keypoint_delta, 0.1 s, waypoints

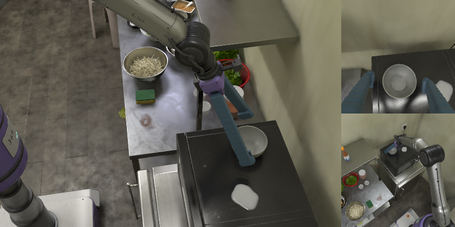R 205 995 704, 42 91 -5, -11 0 -99, 156. Camera 1402, -3 78 63, 100 4 0

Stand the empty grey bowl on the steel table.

R502518497502498501503499501
